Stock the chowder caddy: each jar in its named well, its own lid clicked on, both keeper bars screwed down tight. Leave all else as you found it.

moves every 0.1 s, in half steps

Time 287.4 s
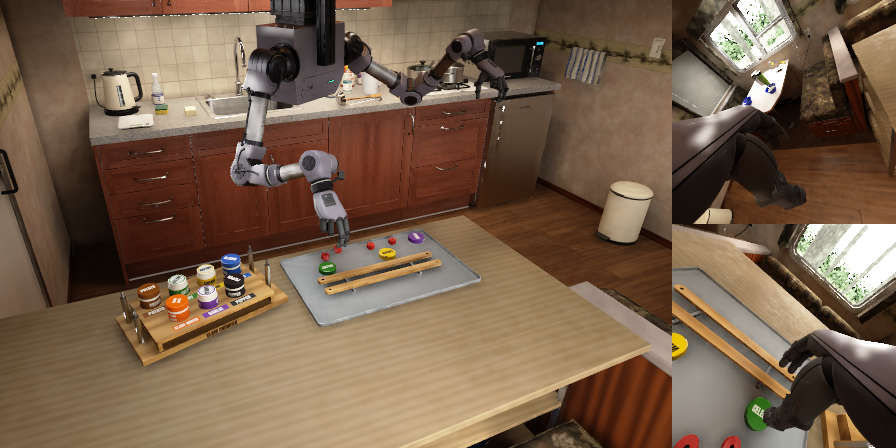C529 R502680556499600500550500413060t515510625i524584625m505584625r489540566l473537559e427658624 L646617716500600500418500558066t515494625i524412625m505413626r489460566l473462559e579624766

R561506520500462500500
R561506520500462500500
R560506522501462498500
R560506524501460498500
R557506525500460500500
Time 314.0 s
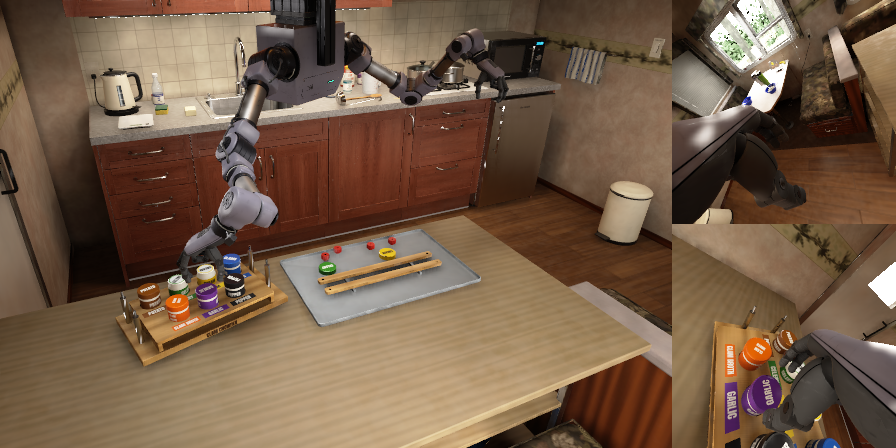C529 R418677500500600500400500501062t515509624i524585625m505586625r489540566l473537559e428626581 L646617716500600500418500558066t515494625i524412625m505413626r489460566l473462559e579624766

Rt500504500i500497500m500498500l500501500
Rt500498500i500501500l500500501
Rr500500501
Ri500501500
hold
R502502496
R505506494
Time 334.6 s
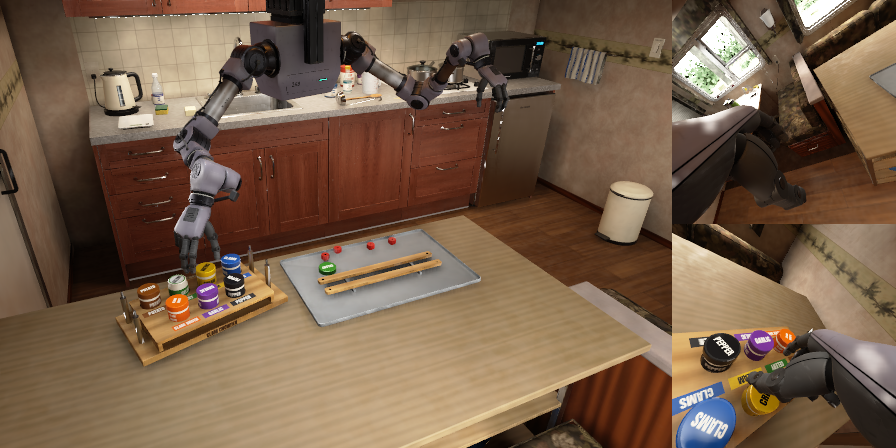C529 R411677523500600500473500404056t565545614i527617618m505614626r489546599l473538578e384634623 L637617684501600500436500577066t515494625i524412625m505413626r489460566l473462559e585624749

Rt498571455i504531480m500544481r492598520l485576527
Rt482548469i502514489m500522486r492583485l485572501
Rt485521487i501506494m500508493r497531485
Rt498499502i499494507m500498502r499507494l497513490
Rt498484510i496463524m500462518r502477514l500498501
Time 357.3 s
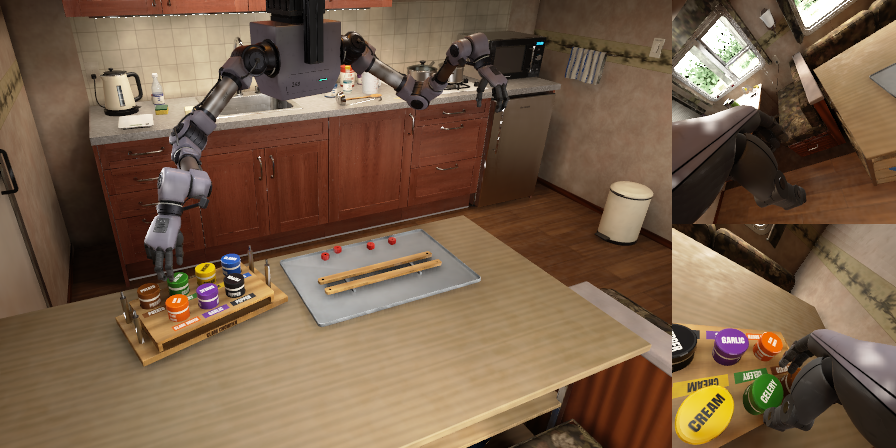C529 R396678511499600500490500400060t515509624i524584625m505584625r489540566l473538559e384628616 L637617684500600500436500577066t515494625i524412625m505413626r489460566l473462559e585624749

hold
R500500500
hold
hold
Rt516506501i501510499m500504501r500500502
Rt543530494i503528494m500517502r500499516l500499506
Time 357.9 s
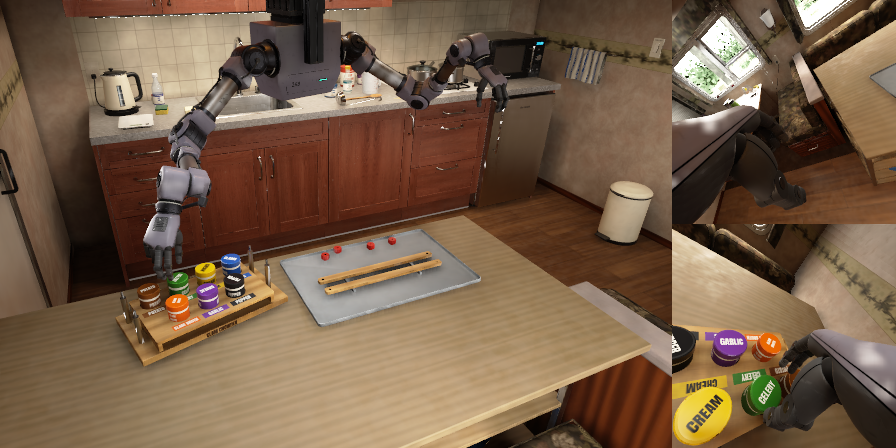C529 R396677510499600500490500400060t518510625i524586625m505584626r489540566l473538559e383627616 L637617684501600500436500577066t515494625i524412625m505413626r489460566l473462559e585624749

Rt554555477i505545483m500544495r499525548l499507529
Rt538572460i505547475m500560479r494576548l492543544
Rt500570455i503528482m500545481r492598520l484579524
Rt486544470m500522486r492583485l485572502
Rt484521486i501505494m500507494r497531485l491542485
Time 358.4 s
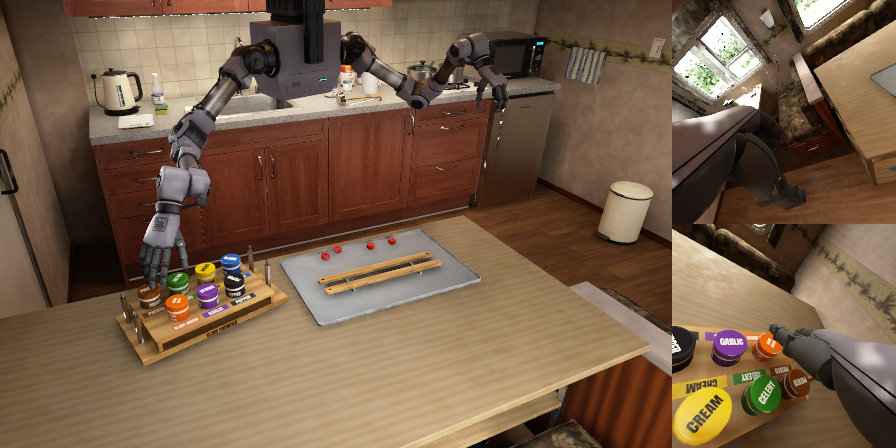C529 R396677510499600500490500400031t565597578i530638602m505647609r481631610l459606599e384627616 L637617684500600500436500577066t515494625i524412625m505413626r489460566l473462559e585624749

Rt494502500i499494506m500496503r499507494
Rt496487509i496465523m500461518r502476514l500498501
Rt489472513i493430528m500413505r506434512l507466514
Rt477460509i492419516m500406469r508407479l515430498
Rt467457499i495443503m500436450r506426453l514428468
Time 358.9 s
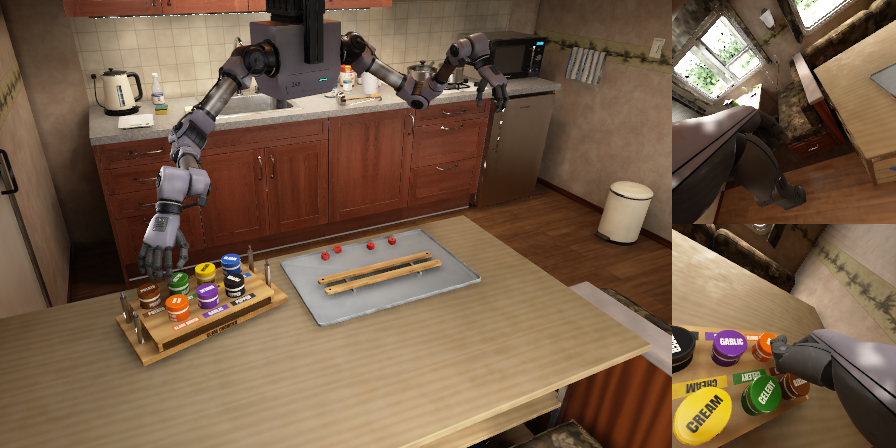C529 R396677510499600500490500400000t548578587i523578629m505566615r487574616l464582604e383627616 L637617684501600500436500577066t515494625i524412625m505413626r489460566l473462559e585624749

Rt474467494i497471496r502466453l509455459
Rt486483495i499492498
Rt493494496i500498500m500499496r500499493
R500502500t498498499i500501500m500500498r500500496l500500495
R500510500t497498498i500498500
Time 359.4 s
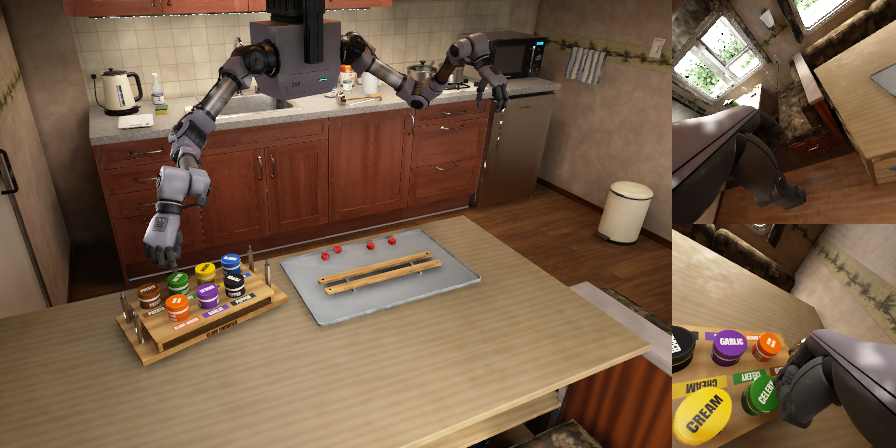C529 R396677510499600500490500400000t524546583i521550626m505543575r489539569l473537563e384627616 L637617684501600500436500577066t515494625i524412625m505413626r489460566l473462559e585624749

R500520500t498498499i500497499
R500526500t499499498
R500528500t499500499r500500499
R500524500
R500516500
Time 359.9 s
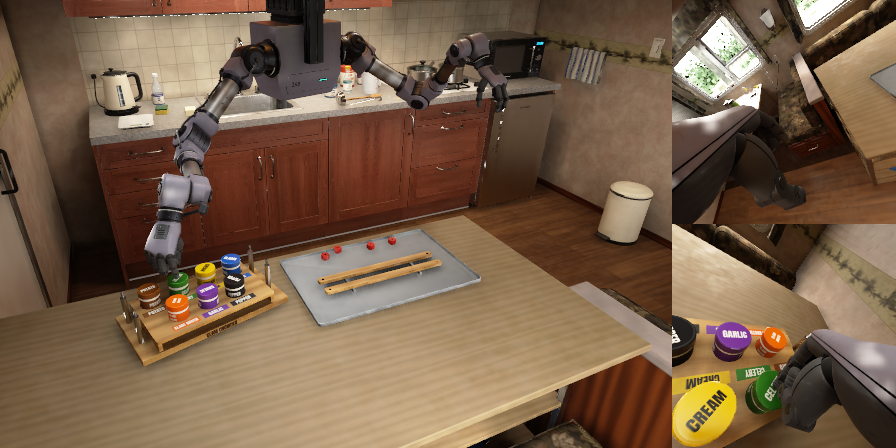C529 R396683510499600500490500400000t521544580i520546624m505544574r489540566l473537560e387629616 L637617684501600500436500577066t515494625i524412625m505413626r489460566l473462559e585624749

R501518503
R500522504i500503501
R501526507
R501530507
R502530510
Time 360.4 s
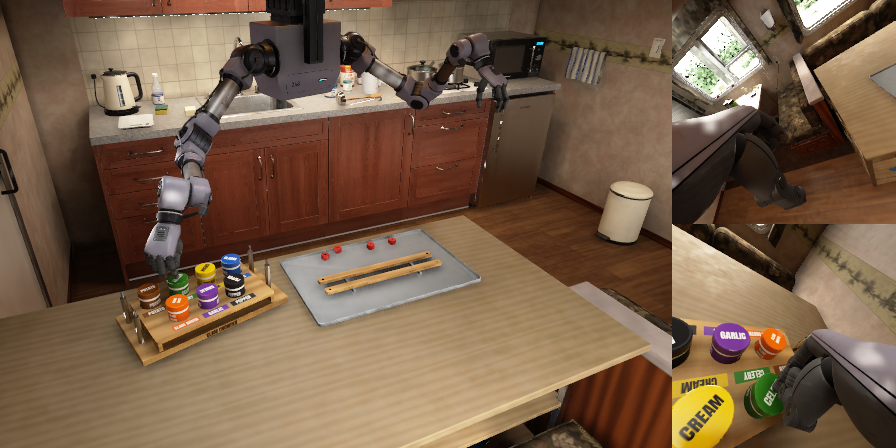C529 R396684509499600499490498400000t521544580i520541622m505544574r489540566l473537560e388630616 L637617683500600500436500577066t515494625i524412625m505413626r489460566l473462559e585624749

R500530513
R499528515i501509504
R500522513i501510504
R502514514i501511504
R500504513i501512504
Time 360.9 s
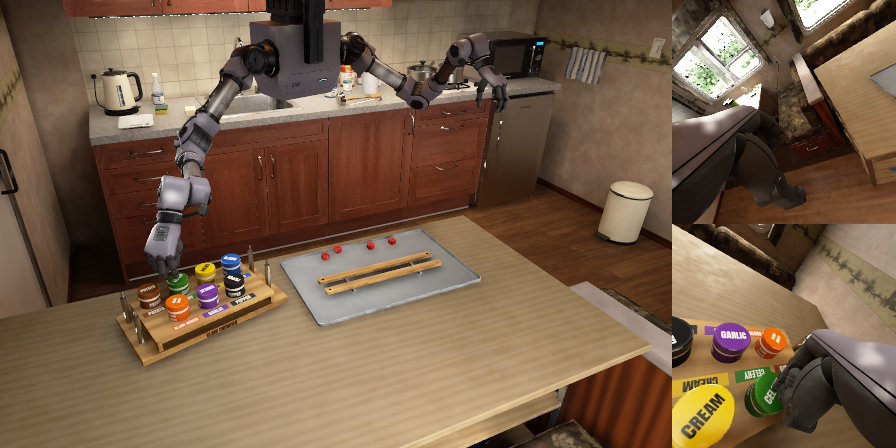C529 R396683509500600499490499400000t520544580i520542623m505544574r489540566l473537560e388630616 L637617684500600500436500577066t515494625i524412625m505413626r489460566l473462559e585624749

R500492509i501513504
R500482504i501510503
R500474500i501508502
R500474500i500499500
R500482500i500498499
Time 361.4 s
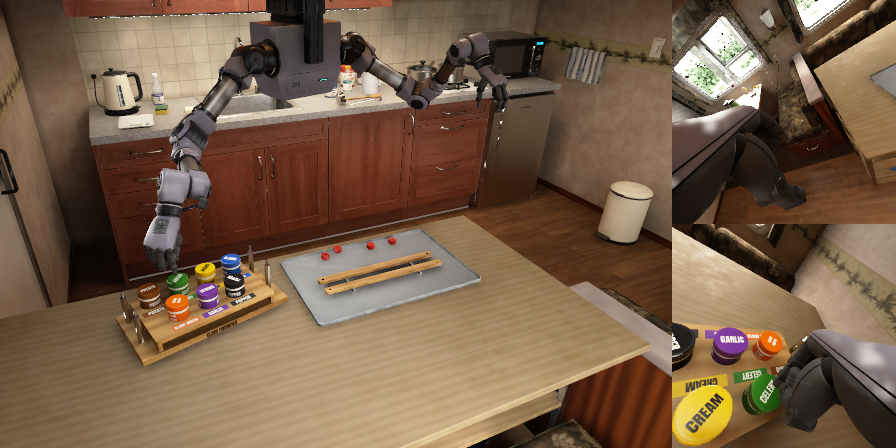C529 R396679510499600500490500400000t521544580i521549625m505544574r489540566l473537560e384628616 L637617684500600500436500577066t515494625i524412625m505413626r489460566l473462559e585624749

R500488500
R501492498
Ri500498500
R500500500i500497499
Ri500498499
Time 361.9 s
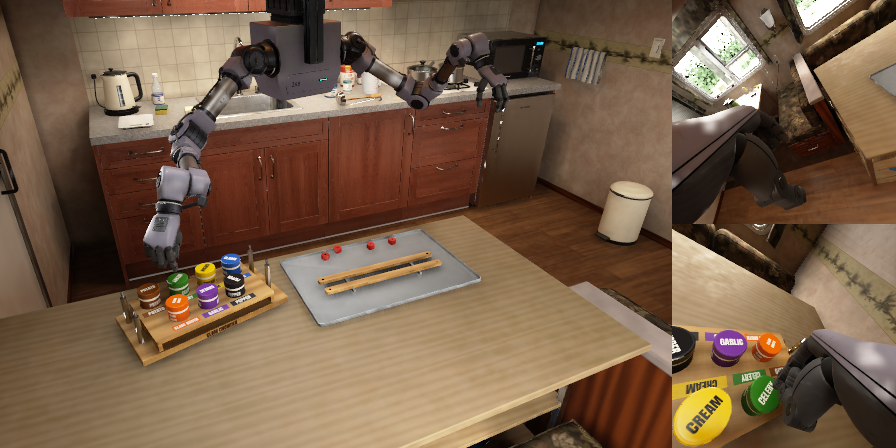C529 R396677510499600500490500400000t521544580i520546624m505544574r489540566l473537560e384627616 L637617684501600500436500577066t515494625i524412625m505413626r489460566l473462559e585624749

Ri500501500
Rt500500508i501510504m500500504
Rt498491529i503529506m500504522
Rt496467543i504543504m500526543
Rt495449535i505549498m500552546
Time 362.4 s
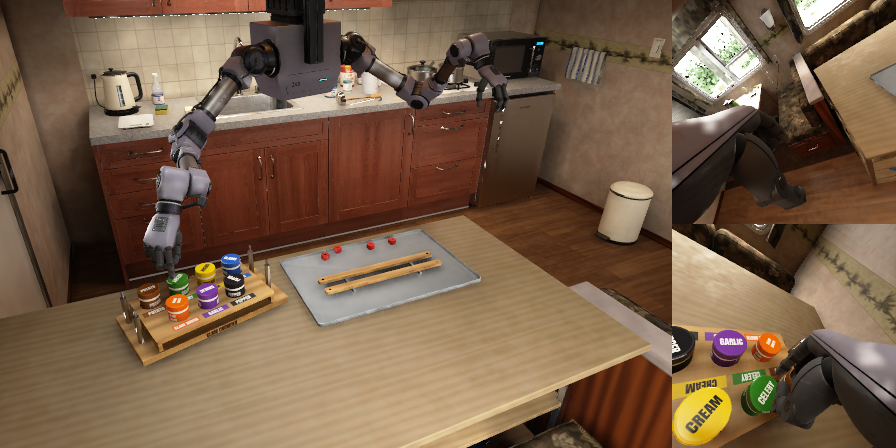C529 R396677510499600500490500400024t518529617i523580629m505555607r489540566l473537560e384627616 L637617684500600500436500577066t515494625i524412625m505413626r489460566l473462559e585624749

Rt497454517m500553529
Rt498471501i502518496
Rt499488497m500519500
hold
Rt500497499
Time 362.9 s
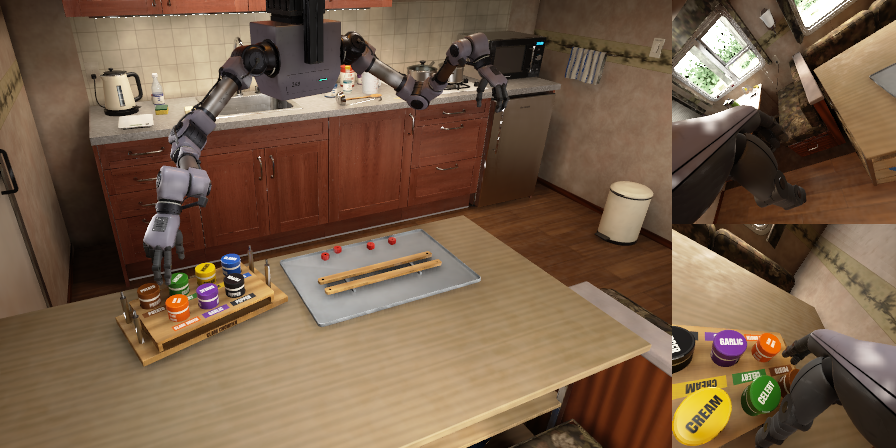C529 R396677510499600500490500400096t515489623i526605624m505605626r489540566l473537560e384627616 L637617684500600500436500577066t515494625i524412625m505413626r489460566l473462559e585624749

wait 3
Rt500509502i499494501m500497500
Rt500513502i499490501m500493500
Rt500515502i499488501m500490500
Rt500512500i499489500m500489500
Rt500509500i499490500m500489500
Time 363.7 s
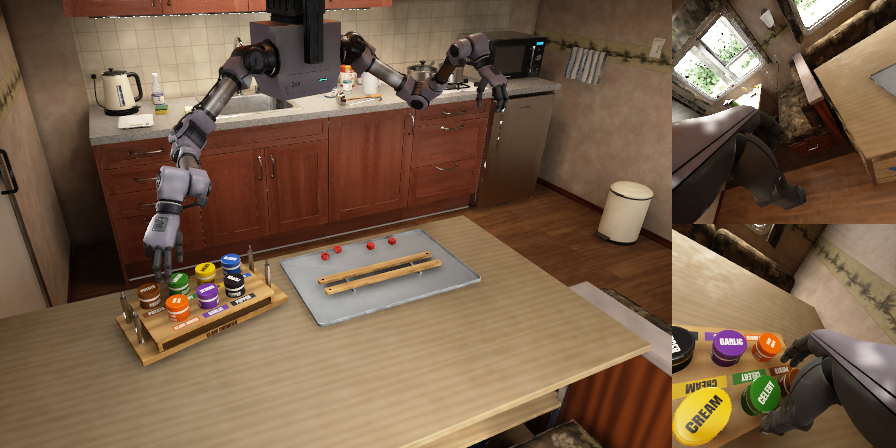C529 R396677510499600500490500400077t515503625i525592626m505596626r489540566l473537560e384627616 L637617684501600500436500577066t515494625i524412625m505413626r489460566l473462559e585624749

Rt500503500i500496500m500489500
Rt500503500i500496500m500495500
Rt500503500i500497500m500495500
Rt500502500i500499500m500499500
Rt500512499i500494500m500494499r500501498l500501498
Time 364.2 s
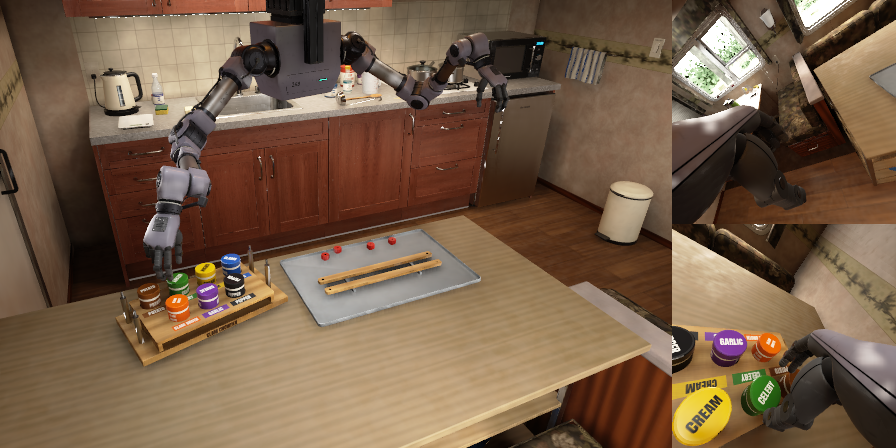C529 R396677510499600500490500400062t515509625i524585626m505586626r489540566l473537559e384627616 L637617684501600500436500577066t515494625i524412625m505413626r489460566l473462559e585624749

Rt500500499i500499500m500498500r500501500l500501500
Rt500504500i500496500m500496500
Rt500495500i500501500m500501500r500500501l500500501
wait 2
R504502502
R507506503
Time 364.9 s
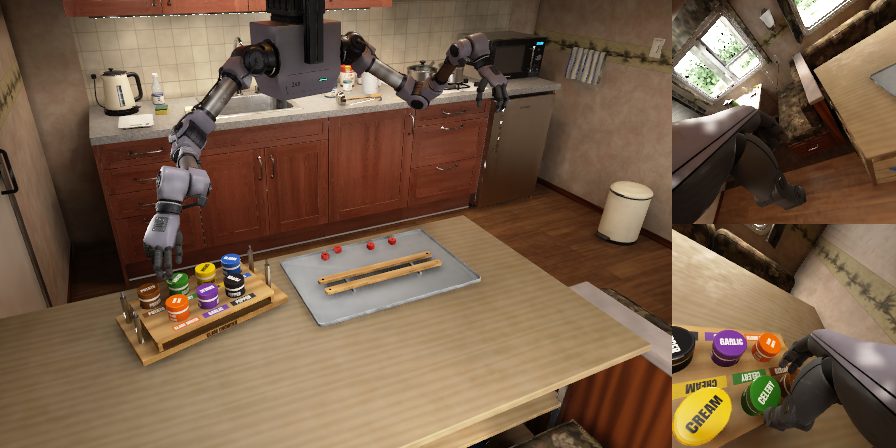C529 R396677510499600500490500400059t515510624i524583626m505584625r489541566l473538559e384627616 L637617684500600500436500577066t515494625i524412625m505413626r489460566l473462559e585624749

R508512506
R506516505
R505522503
R503526499
R500526500
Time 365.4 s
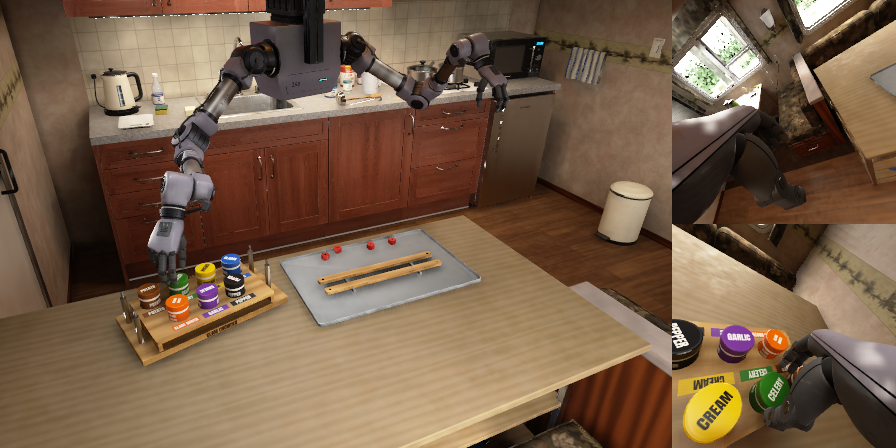C529 R397682511499600500490500400059t515510624i524583626m505584625r489541566l473538559e386630617 L637617684501600500436500577066t515494625i524412625m505413626r489460566l473462559e585624749

R500522500t500502500i500499500m500498500
R500518500t500506500i500495500m500495500
R500512500t500509500i499492500m500492500
Rt500511500i499489500m500490500
Rt499500500i500496500m500496500
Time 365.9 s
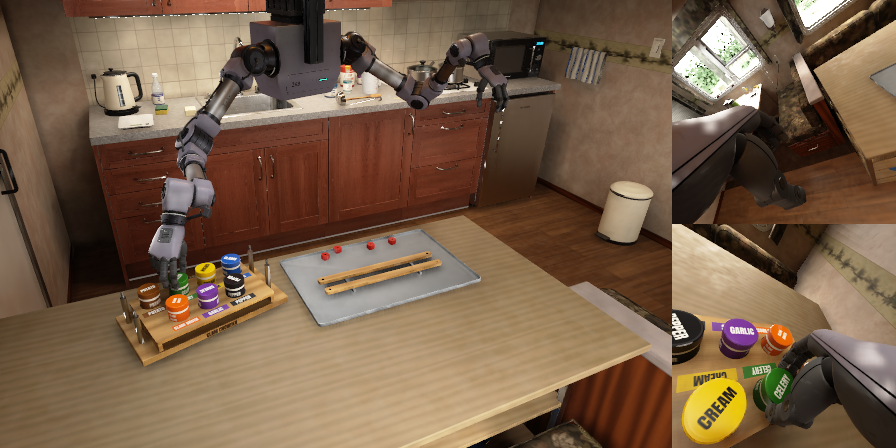C529 R397686511499600500490500400049t515515624i523578626m505578625r489541566l473538559e388631617 L637617684500600500436500577066t515494625i524412625m505413626r489460566l473462559e585624749

Rt501511499i500496499m500497499r500500499l500500499
Rt502523495i499492498m500493497r500500497l500500497
Rt503531493i499488498m500489497
Rt502529493i499487498m500488497r500500497
Rt502529493i499484497m500485496r500500497l500500498
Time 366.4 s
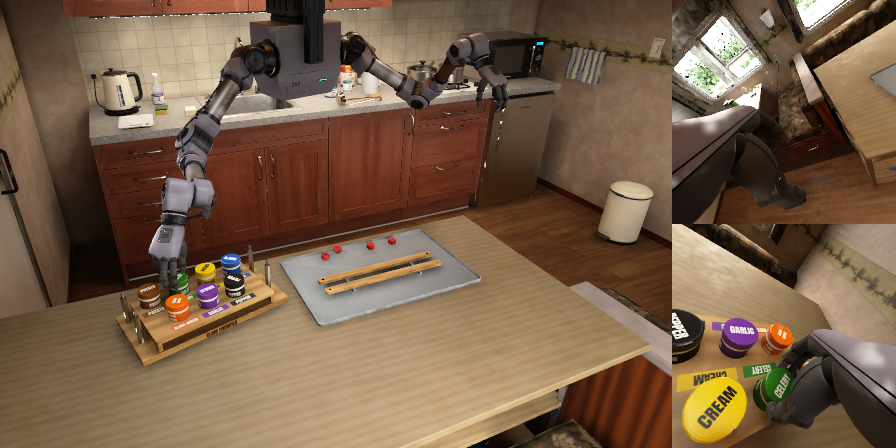C529 R397686511499600500490500400046t515517624i523578625m505578625r489541563l473538557e388631617 L637617684500600500436500577066t515494625i524412625m505413626r489460566l473462559e585624749

Ri499483497l500500498
R500498500r500500497l500500498
R500496500i499484497r500501497l500501498
R500492500
R500492500r500501497l500501498
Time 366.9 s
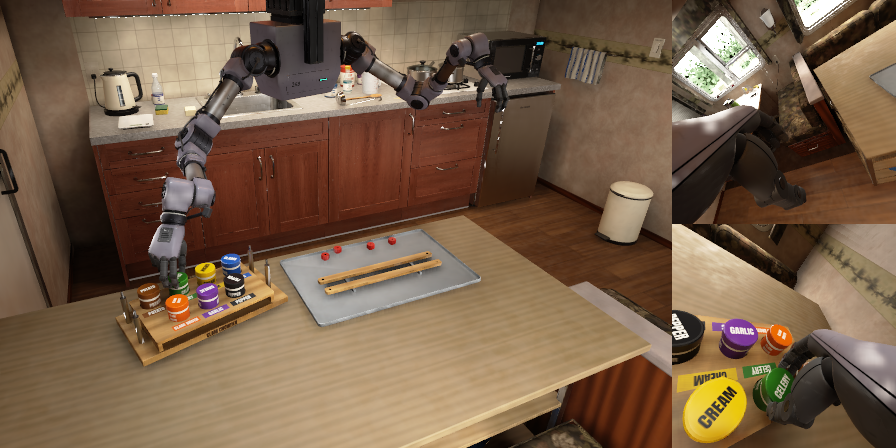C529 R397685511499600500490500400046t514517624i523577625m505578625r488541559l473539554e387631617 L637617684501600500436500577066t515494625i524412625m505413626r489460566l473462559e585624749

R500492500
R500494500
Rr500501499l500501498
R501498498
hold
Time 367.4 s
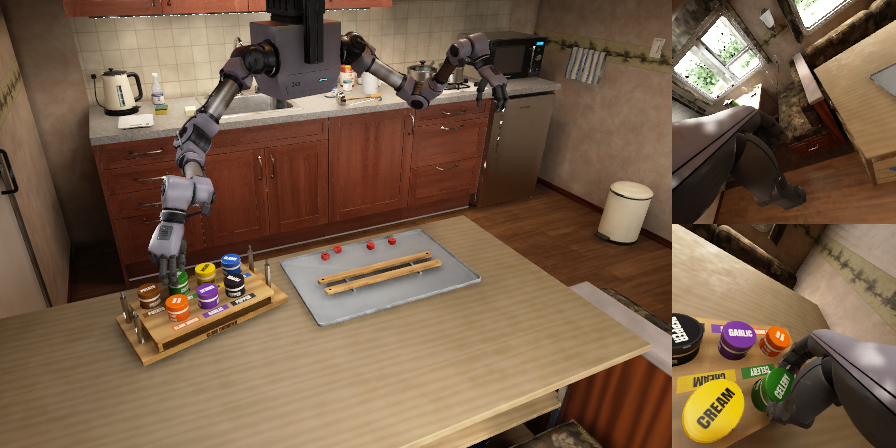C529 R397684511499600500490500400046t514517624i523577625m505578625r488543556l472540551e387630617 L637617684501600500436500577066t515494625i524412625m505413626r489460566l473462559e585624749

hold
hold
R500504500t503522495i499488498m500489497
R500508500t501508499i500496499m500496499
R500512500t500499500i500501500m500501500
R500512500
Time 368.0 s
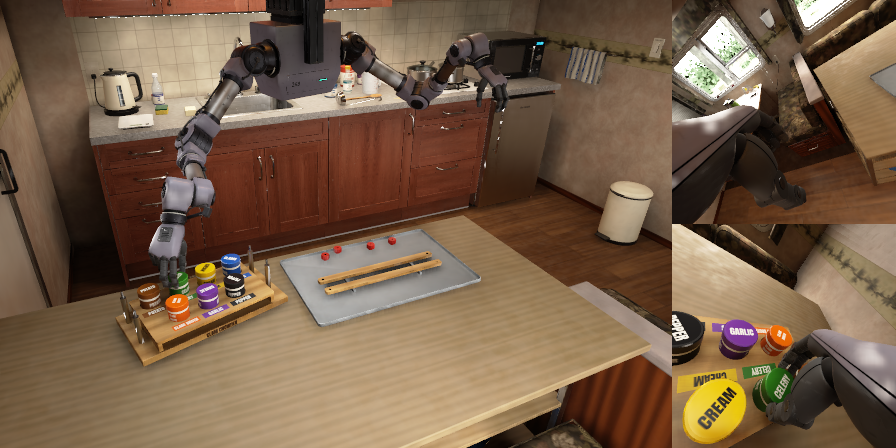C529 R397685511499600500490500400048t515515624i523578625m505578625r488543556l472540551e388631617 L637617684501600500436500577066t515494625i524412625m505413626r489460566l473462559e585624749

R500510500i500501500m500501500
Rt499500500i500501500m500501500
R500504500t500498500i500503500m500503500
Rt500493500i501506500m500507500r500499503l500499502
R500498500t501494500i500505500m500505500r500498506l500499504
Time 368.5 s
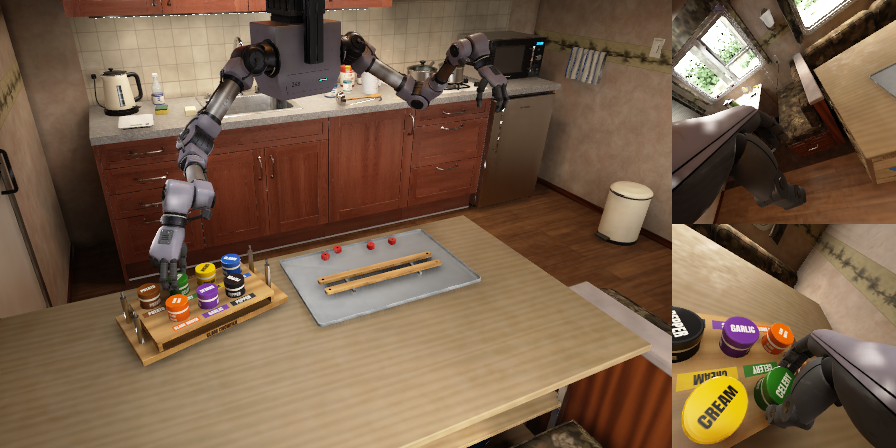C529 R397687511499600500490500400055t514512624i524582625m505582625r488543556l472540551e389632617 L637617684501600500436500577066t515494625i524412625m505413626r489460566l473462559e585624749

R502492501t501497500i500502500m500502500r500497507l500499504
R504474502m500499500r500498506l500499505
R509454504t500503500i500498500r500499505l500499506
R531434510500498500500t500506500i500495500m500495500
R557428520501496498500t500509500i499492500m500492500
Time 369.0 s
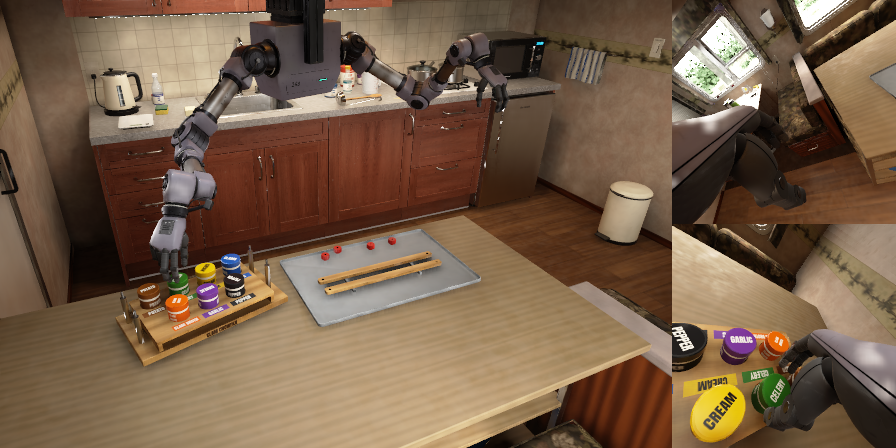C529 R400678512499600500491500400057t515511624i524583625m505583625r489540565l473538559e384629617 L637617684500600500436500577066t515494625i524412625m505413626r489460566l473462559e585624749

R584444529501492498500t500511500i499490500m500490500
R600468536502488501500t500502500i500497500m500496500
R610490539502486501500t500507499i500496499m500497499r500501499l500500499
R614502539501486498500t500499500i500499500m500499500r500501500l500499500
R610512539501486498500t500503500i500496500m500496500
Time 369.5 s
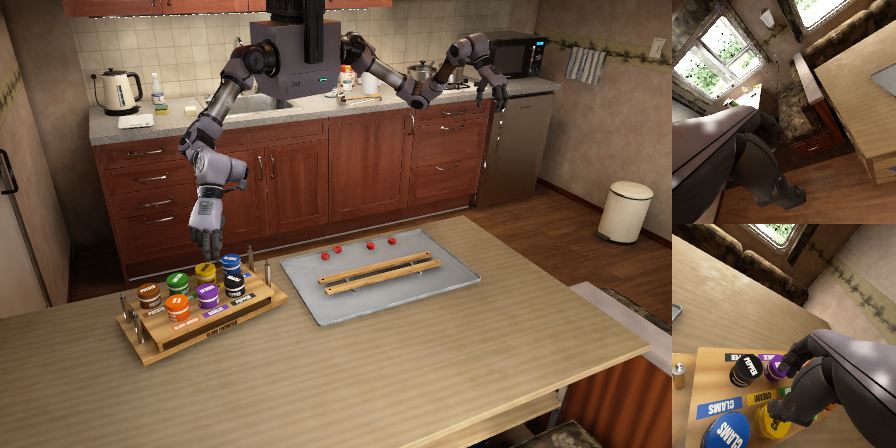C529 R425670521499600500500500400039t515521624i523574625m505575625r489540565l473538559e391636619 L637617684501600500436500577066t515494625i524412625m505413626r489460566l473462559e585624749

R610516539500486500500t500503501i500497501m500496501r500500501
R608518538500486500500t500506500i500498500m500498500l500500499
R613520538500486500500t501517496i499492498m500493498r500500498l500500498
R613520538500486500500t500502500i500498500m500499500r500499500l500501500
R613520538500486500500t500497500i500500501l500500501
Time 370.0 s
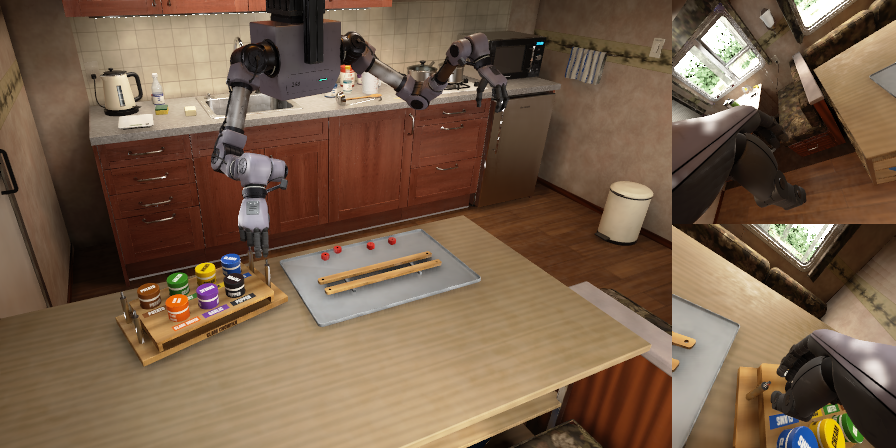C529 R454675530499600499513500401021t516532623i522567624m505568624r489540565l473537559e415648624 L637617684501600500436500577066t515494625i524412625m505413626r489460566l473462559e585624749

R608520538500486500500i500503501r500500501l500500501
R608518538501488498500
R612518540501488498500
R608518538500486500500
R608518538500486500500
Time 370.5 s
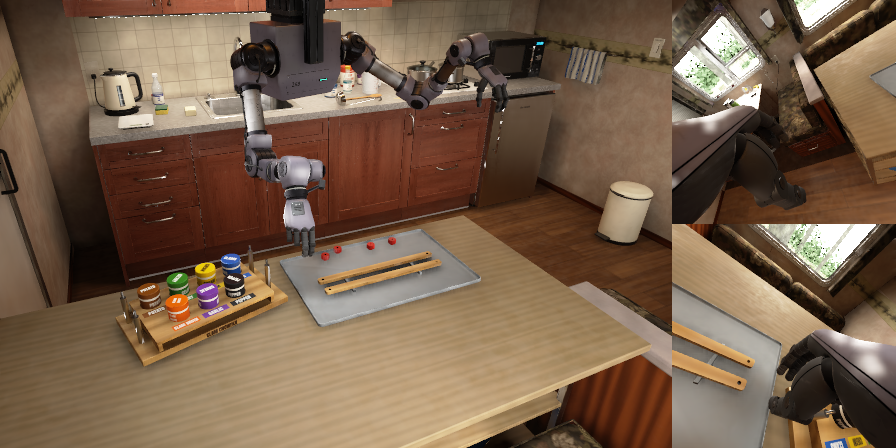C529 R483680539500600500524500403031t515524624i523570625m505570625r489540566l473537560e440653632 L637617684501600500436500577066t515494625i524412625m505413626r489460566l473462559e585624749

R608520538500486500500
R610520539500486500500
R612520540500486500500
R608522538500488500500
R608524538500488500500
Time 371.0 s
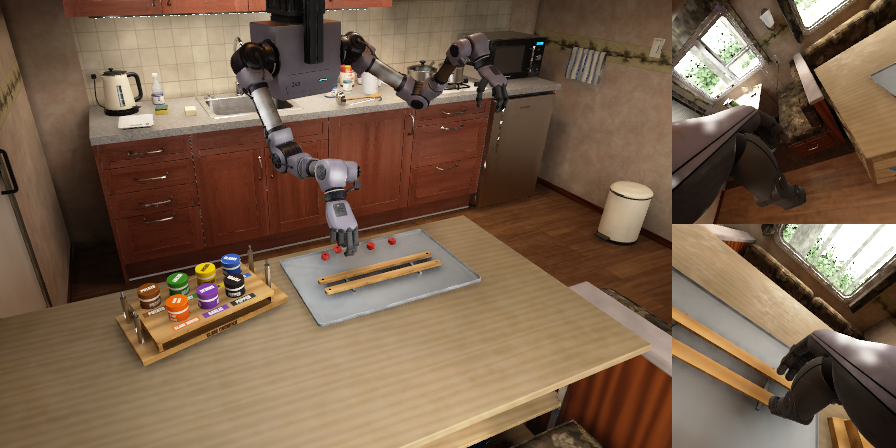C529 R511685549499600500536500407031t515524624i523570625m505570625r489540566l473537560e461650640 L637617684501600500436500577066t515494625i524412625m505413626r489460566l473462559e585624749

R605530536501490498500
R597536533501492498500
R567540523
R538540513
R513532506
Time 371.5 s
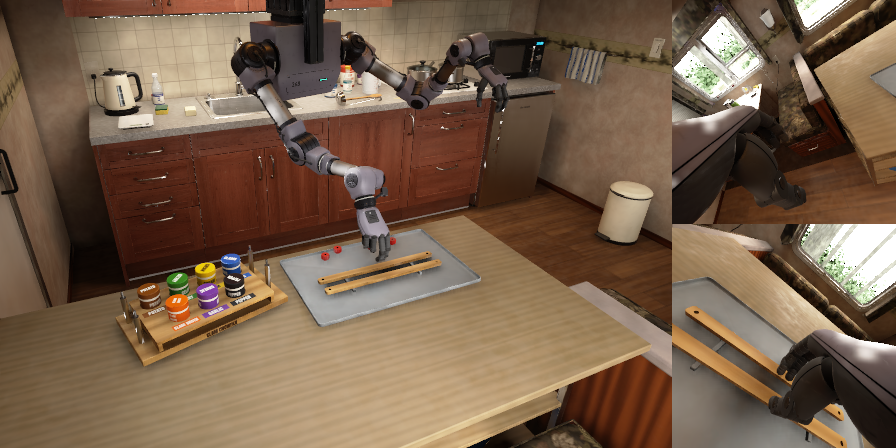C529 R532694556499600500541501409031t515524624i523570625m505570625r489540566l473537560e473644642 L637617684501600500436500577066t515494625i524412625m505413626r489460566l473462559e585624749

R504522502
R500512500
R498508499
hold
hold
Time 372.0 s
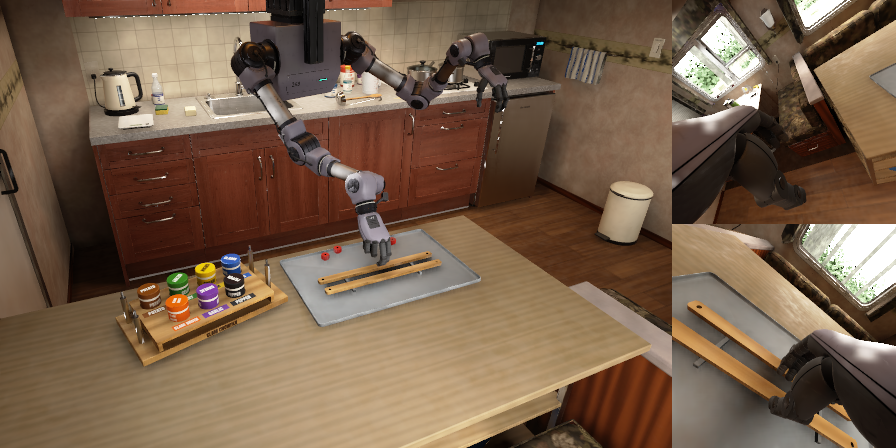C529 R532697556500600500541500409031t515524624i523570625m505570625r489540566l473537560e473644642 L637617684500600500436500577066t515494625i524412625m505413626r489460566l473462559e585624749

hold
R498504499
R496510500
R496516500500498500500
R498520499
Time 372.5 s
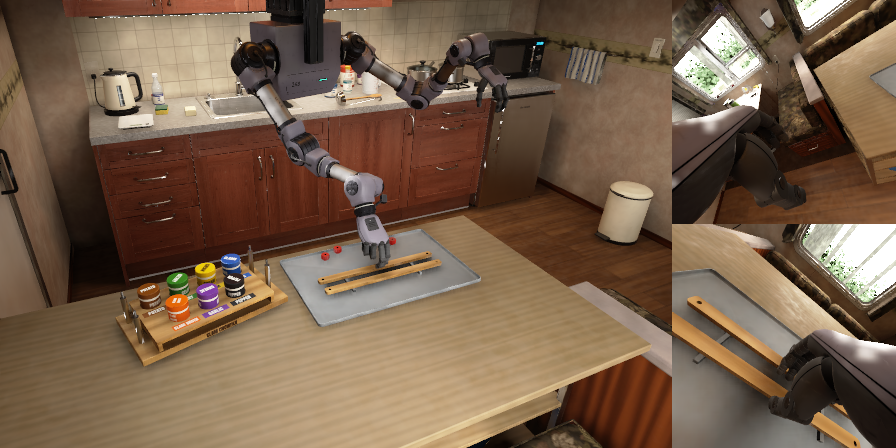C529 R532700556500600500542500409031t515524624i523570625m505570625r489540566l473537560e472644642 L637617684500600500436500577066t515494625i524412625m505413626r489460566l473462559e585624749

R500524500
R500522500t500501500i500498500m500498500
R500518500t500504500i500495500m500495500
R501510498
R500506500t500504500i500495500m500495500
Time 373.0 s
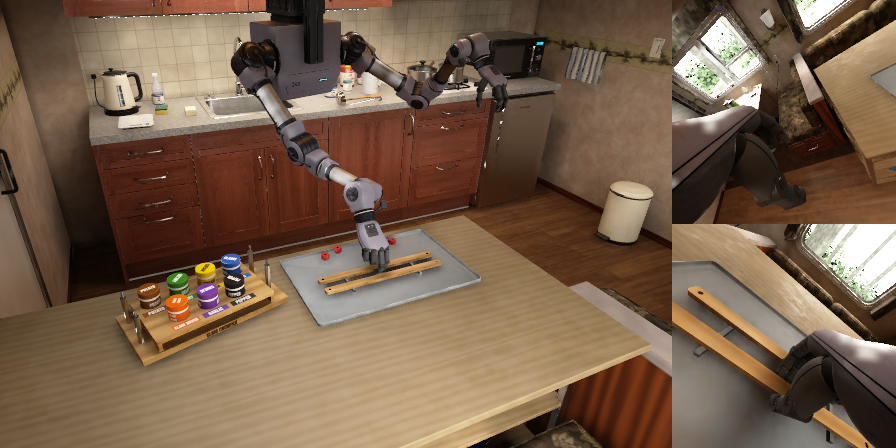C529 R532704556500600500542500409025t515527624i522566625m505566625r489540566l473537560e472644641 L637617684501600500436500577066t515494625i524412625m505413626r489460566l473462559e585624749

Rt500503500i500495500m500495500
Rt500503500i500495500m500495500
Rt500498500i499495500m500495500
Rt500506499i500497499m500498499
Rt502518494i499493497m500493496r500500497l500500498
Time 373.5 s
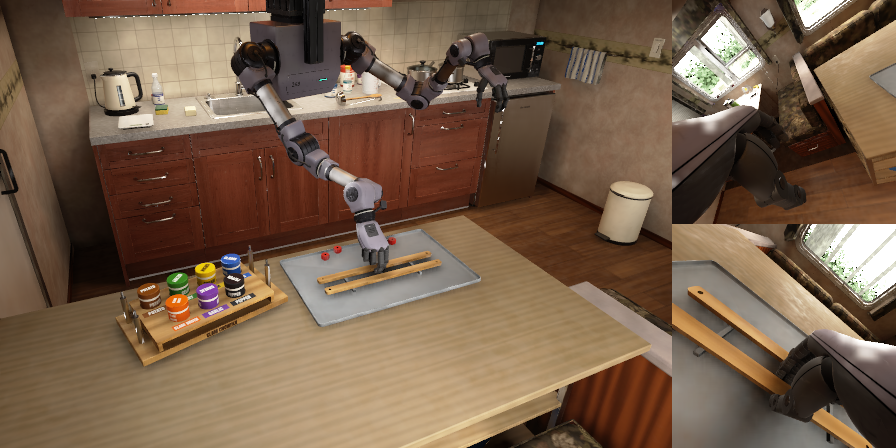C529 R532704556500600500542500409019t515527624i522561625m505561625r489540566l473537560e472644641 L637617684501600500436500577066t515494625i524412625m505413626r489460566l473462559e585624749

R500498500t503530489i499489495m500489494
R498480499t503530488i499486495m500487494r500500497l500500497
R496458498t503529489i499484495m500486494r500500497
R486432496i499484494l500500498
R471412491r500500497l500500498
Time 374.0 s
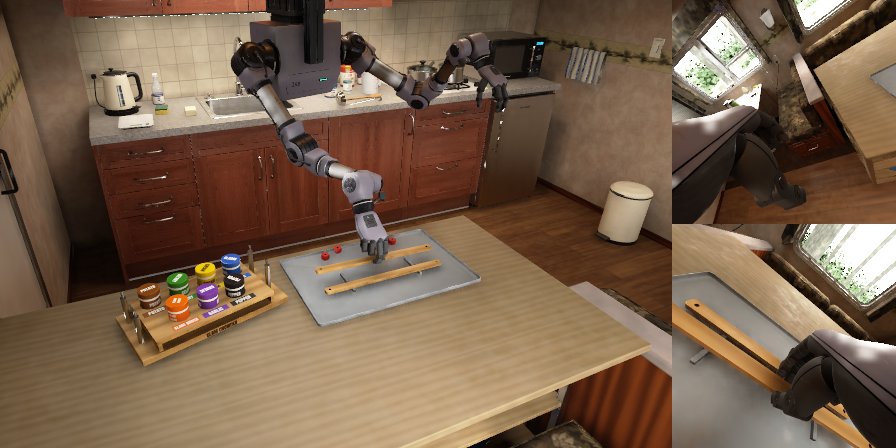C529 R530694555500600500542500409016t515530624i522561625m505561625r489540561l473537556e472645642 L637617684500600500436500577066t515494625i524412625m505413626r489460566l473462559e585624749

R447408482500498500500m500486493r500500497l500500498
R426416474500496500500
R408434470499492502500r500501497l500501498
R398452467501490503500
R393470465502492501500
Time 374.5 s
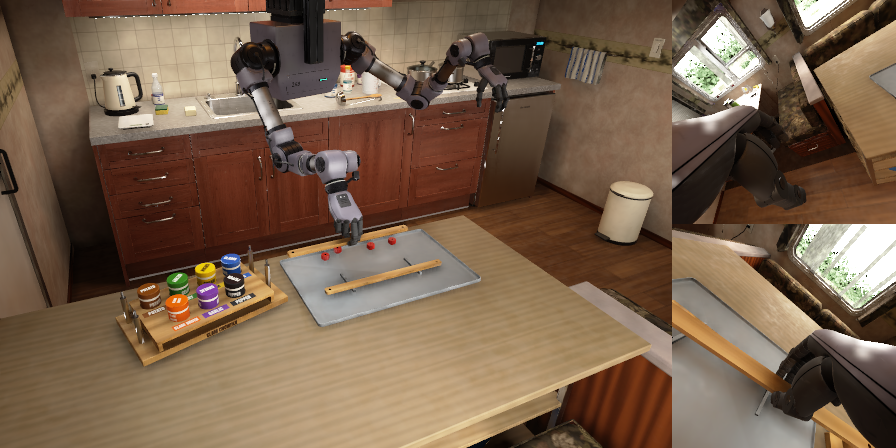C529 R508677549499600500547500412016t515530624i522561625m505561625r488541557l473538553e460650638 L637617684500600500436500577066t515494625i524412625m505413626r489460566l473462559e585624749

R389480463500492500500t504529488r500501499l500501498
R389488463500490500500
R389492463500490500500
R387492462502492501500
R386492464502492501500r500501499l500501499
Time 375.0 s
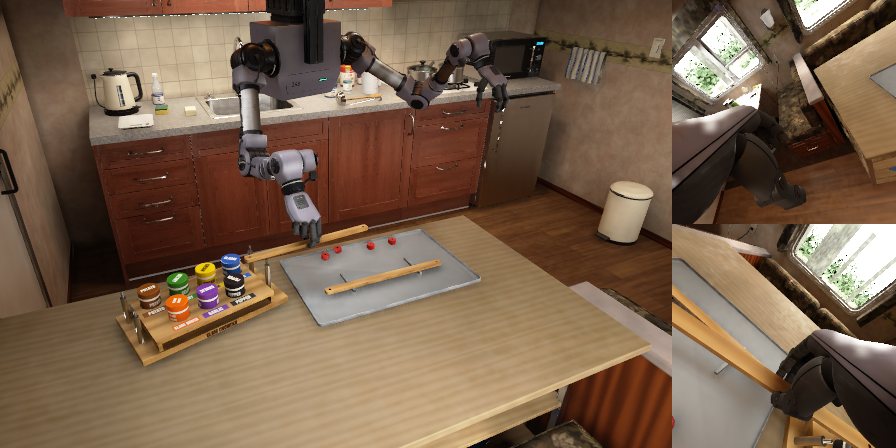C529 R479674540499600500553500416016t515530624i522561625m505561625r488542556l472539551e432652628 L637617684500600500436500577066t515494625i524412625m505413626r489460566l473462559e585624749

R387492462500492500500
R389492463500492500500
R388492465500490500500
R390492466500490500500
R388494465500492500500
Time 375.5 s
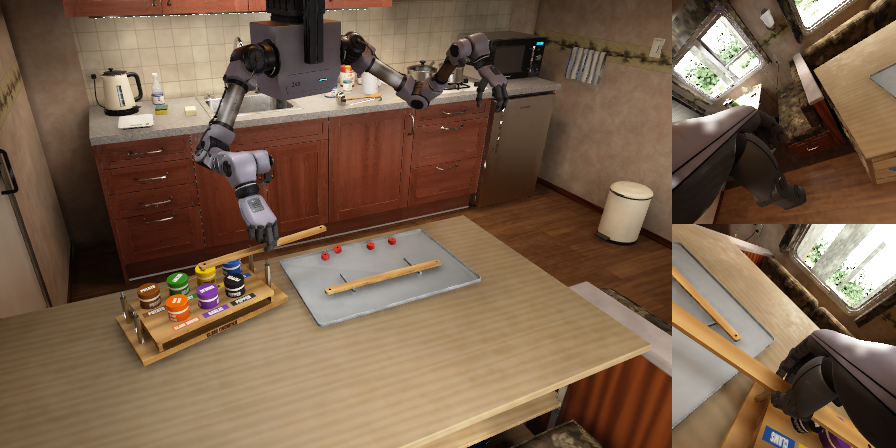C529 R451672531499600500560500420016t515530624i522561625m505561625r488543555l472540551e400642621 L637617684500600500436500577066t515494625i524412625m505413626r489460566l473462559e585624749

R387492462500492500500
R389492463501492498500
R391494464501492498500
R388494465500492500500
R391496464500492500500
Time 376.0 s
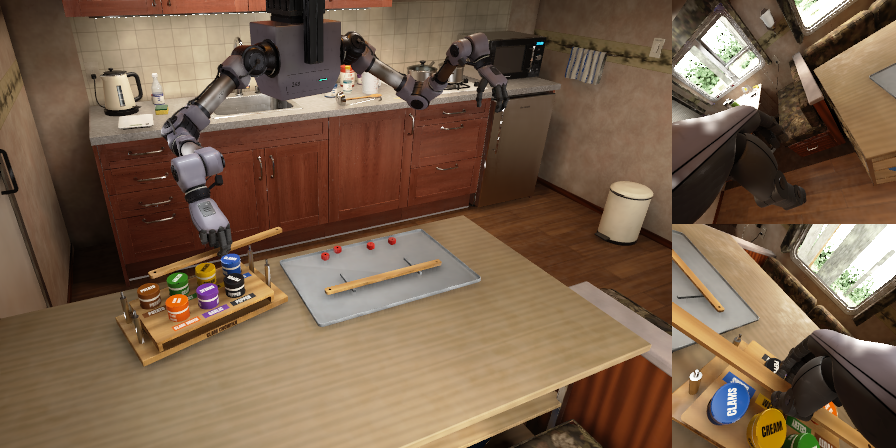C529 R424671523500600500566500425016t515530624i522561625m505561625r488543555l472540551e378622616 L637617684500600500436500577066t515494625i524412625m505413626r489460566l473462559e585624749

R398498467500492500500
R412502472
R439512480
R468520489
R490522498
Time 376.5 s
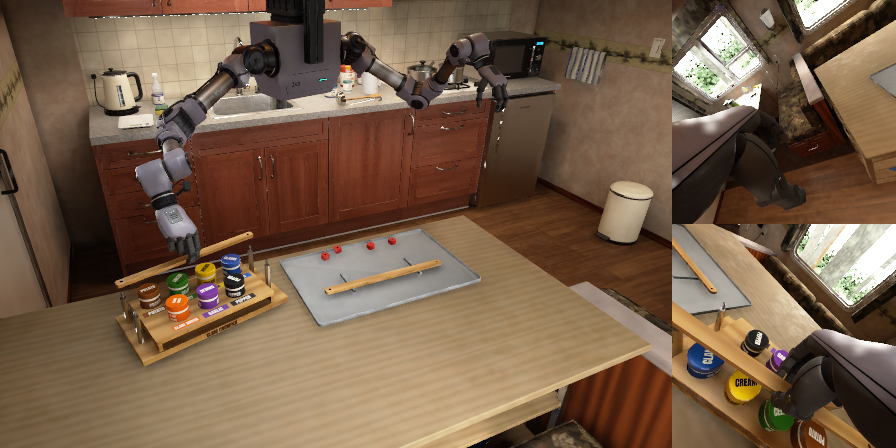C529 R405673517500600500568500427016t515530624i522561625m505561625r488543555l472540551e376616613 L637617684501600500436500577066t515494625i524412625m505413626r489460566l473462559e585624749

R496518500
R500512500499502502500
R503506499500504500500
R502504501500504500500
R500500500
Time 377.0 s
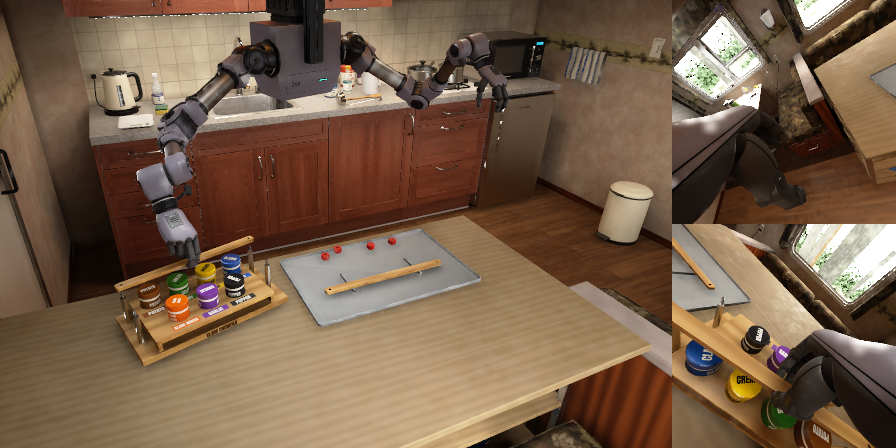C529 R405675517500600500567500426016t515530624i522561625m505561625r488543555l472540551e377618614 L637617684501600500436500577066t515494625i524412625m505413626r489460566l473462559e585624749

hold
hold
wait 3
R498504499501502498500
R497508496502504496500
R499510497502504496500
